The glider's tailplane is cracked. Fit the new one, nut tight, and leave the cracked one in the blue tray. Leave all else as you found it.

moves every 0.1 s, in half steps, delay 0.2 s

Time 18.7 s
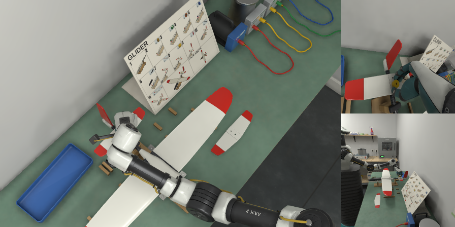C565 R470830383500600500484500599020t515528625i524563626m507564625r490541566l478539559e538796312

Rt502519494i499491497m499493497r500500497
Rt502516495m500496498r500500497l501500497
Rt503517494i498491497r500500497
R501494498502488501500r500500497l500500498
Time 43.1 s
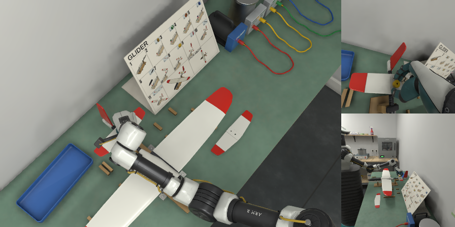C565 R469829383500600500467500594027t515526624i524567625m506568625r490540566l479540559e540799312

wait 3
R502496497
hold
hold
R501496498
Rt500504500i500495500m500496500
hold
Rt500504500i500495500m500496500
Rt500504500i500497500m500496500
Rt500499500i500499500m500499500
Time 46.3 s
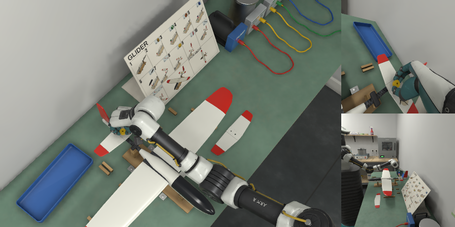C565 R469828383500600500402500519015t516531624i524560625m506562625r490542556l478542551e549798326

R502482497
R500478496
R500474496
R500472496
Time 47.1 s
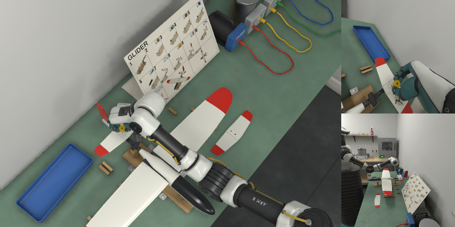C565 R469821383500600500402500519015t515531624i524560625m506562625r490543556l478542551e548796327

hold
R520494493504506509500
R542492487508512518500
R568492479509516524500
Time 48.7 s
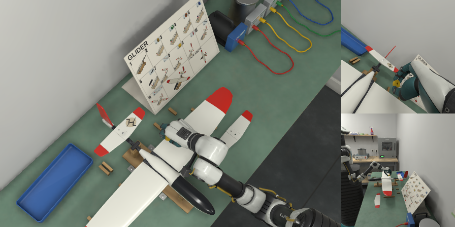C565 R512816372477594527428465560014t515531624i524560625m506562625r490543556l478542551e595828312

R581506476503540502500
R581504476500542500500
R580504477497542501500
R579506476497542501500
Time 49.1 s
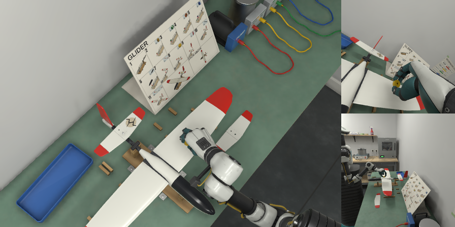C565 R529817367481592535449460576014t515531624i524560625m506562625r490543556l478542551e604832299

R578512478497540501500
R567524481495534501500
R553540484491528499500
R533562491485518498500
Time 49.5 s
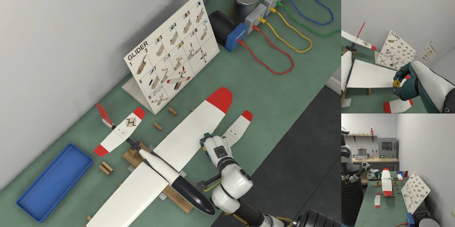C565 R545819363489592537472461588014t515531624i524560625m506562625r490543556l478542551e609833289

R516582496477512496500
R505596503472506493500
R500596504469506494500
R498590503470510496500
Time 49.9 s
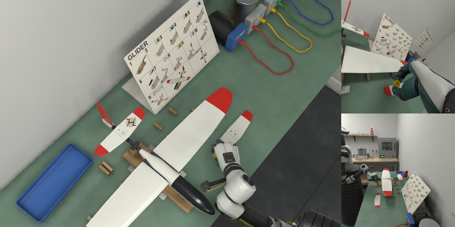C565 R553830361494595530484470594014t515531624i524560625m506562625r490543556l478542551e618831287

R496578502471518497500
R495564501476522498500
R497552501479522497500
R497538501487516499500
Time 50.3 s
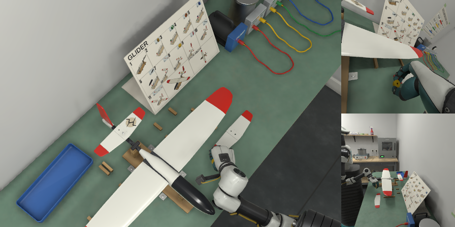C565 R554848361499599510490490599014t515531624i524560625m506562625r490543556l478542551e621830292

R498526499
R498516499
R499510497
hold
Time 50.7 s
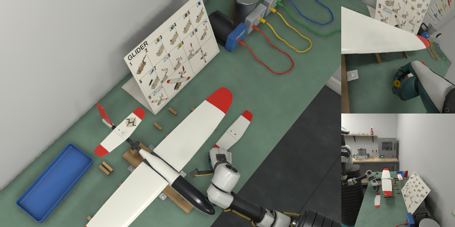C565 R553858361500600500502500600014t515531624i524560625m506562625r490543556l478542551e617831293

hold
hold
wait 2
R497498501
R496498500
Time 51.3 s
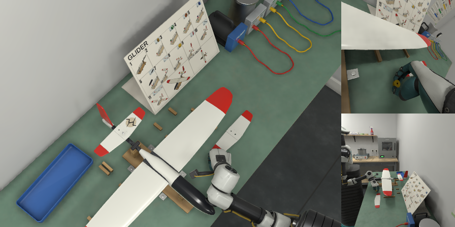C565 R553859361500600500501500600014t515531624i524560625m506562625r490543556l478542551e618831293

R496498500
hold
R498498499
hold
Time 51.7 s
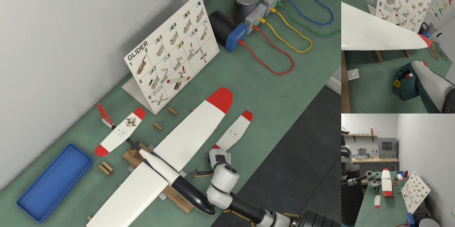C565 R553859362500600500501500600014t515531624i524560625m506562625r490543556l478542551e617831293

Rt500510497i499496499m500495498
Rt500503499i500499499m500498499
R498496499t500499500i500501500m500501500
Rt500497500i500503500m500503500
Rt500495500i500505500m500505500
Rt500483500i500518500m500517500r500498504l500499502
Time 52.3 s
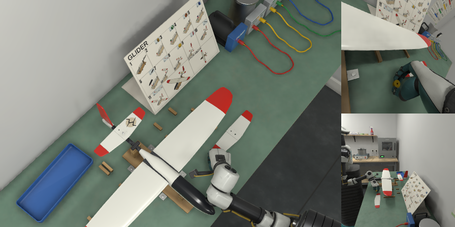C565 R553859362500600500501500600017t515530624i524561625m506563625r490543556l478542551e617831293

Rt500476500i500525500m500523500r500499503l500498505
Ri500521500m500520500r500498506l500499504
hold
Ri500504500l501500502
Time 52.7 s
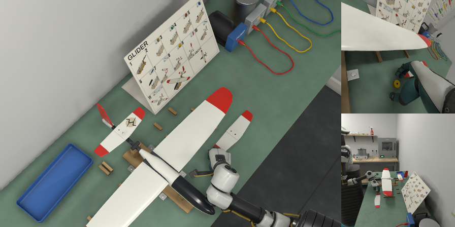C565 R553859362500600500501500600063t515508624i524586625m506586625r490541560l478540555e617831293

Rr500500502
Rr500500502l500500502
R499496497r500500502l500500502
R499490497r500500502
R499482497500498500500r500500502
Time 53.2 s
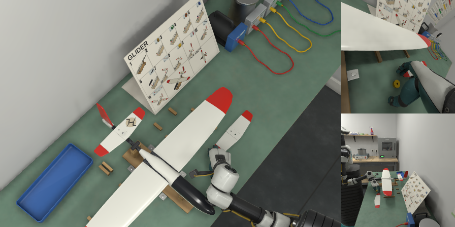C565 R553859362500600500501500600071t515504624i524590625m506590625r490540564l478540558e617831293

R498466499507490500500
R498450496516482500500l501499501
R499432495524478502500
R500418493529478503500
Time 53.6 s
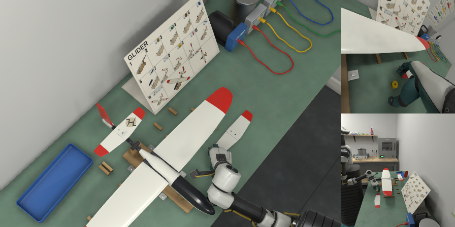C565 R553855362500600503497497600071t515504624i524590625m506590625r490540566l478540559e618831293

R500404493530482504500
R499396495532486505500
R493398496532486505500
R484406500532482505500
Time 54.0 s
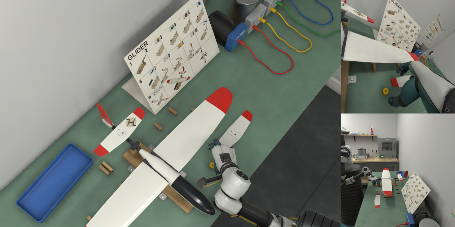C565 R553838361496598521484478596071t515504624i524590625m506590625r490540566l479539560e621831290

R461424507528476504500
R439442518523472504500
R415466527515468502500
R399480534509464501500
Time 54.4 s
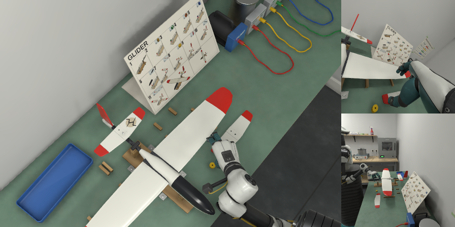C565 R547820364488590541471457586071t515504624i524590625m506590625r490540566l479539560e616832289

R389488540503462499500
R386488540497462498500
R387490539491464495500
R387492539489468491500
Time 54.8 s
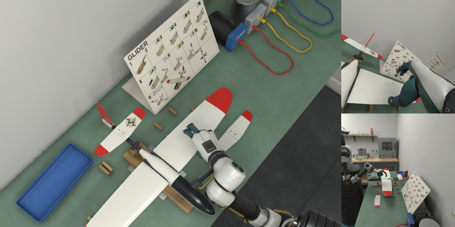C565 R529818370479589540454455576071t515504624i524590625m506590625r490540566l479539560e607832296

R386498540484474488500
R384500541481478484500
R384502541478484482500
R384504541476486481500
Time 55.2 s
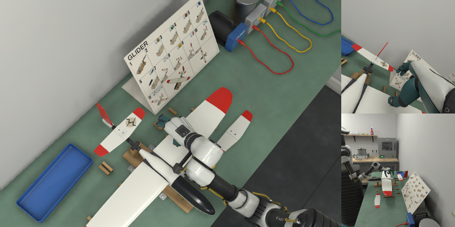C565 R507817378478594528436465568071t515504624i524590625m506590625r490540566l479539560e588828309

R389506540474488480500
R397510537477488480500
R416516532479490481500
R436524527482492483500
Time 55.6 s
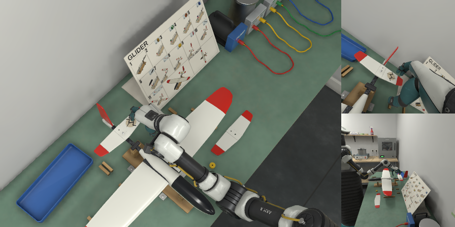C565 R485819385489599511426485566071t515504624i524590625m506590625r490540566l479539560e564816318

R461528519490496490500
R480528511
R494522503
R498512499
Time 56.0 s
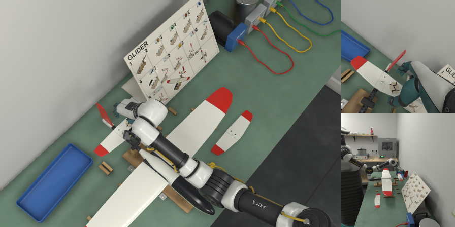C565 R473825391499600501422499563071t515504624i524590625m506590625r490540566l479539560e549800324

hold
R500502496
hold
hold
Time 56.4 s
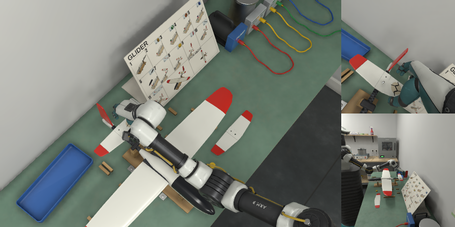C565 R473827391499600501422498563071t515504624i524590625m506590625r490540566l479539560e549801323

hold
hold
hold
R505494496
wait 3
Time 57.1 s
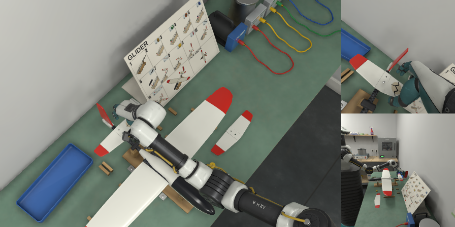C565 R473827391499600501422498563071t515504624i524590625m506590625r490540566l479539560e549801323

R501502498
R502508497
R502514497
R502516497
R502514497
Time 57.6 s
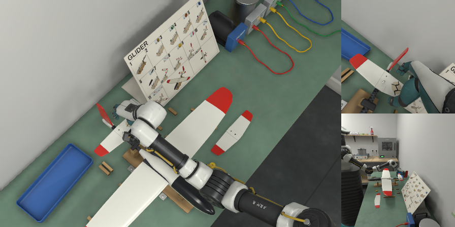C565 R474828391499600501422499563071t515504624i524590625m506590625r490540566l479539560e550802323

R502512497
R500510496
R499506497
R499502497
